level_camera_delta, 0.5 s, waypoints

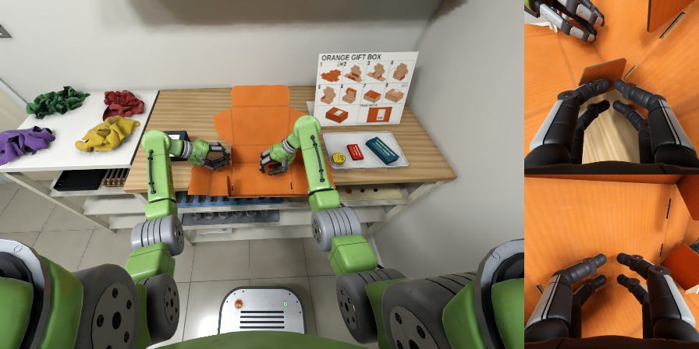R 22 670 482, -47 88 4, -88 -47 5, 14, tips 18 -14 146, 18 15 147, -18 16 147, -18 -16 146. L -147 645 512, 72 64 27, -45 73 -51, 3, tips 18 10 146, 18 -9 146, -18 -10 146, -18 10 146. Base. Head 0 56. Camera 1573, 0 83 56, 100 0 0

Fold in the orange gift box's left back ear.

R499501501499499500513t500488504i500500500m500500500r500497502 L500501501500500500504t500500500i500498501m500500500r500500500 B500500500
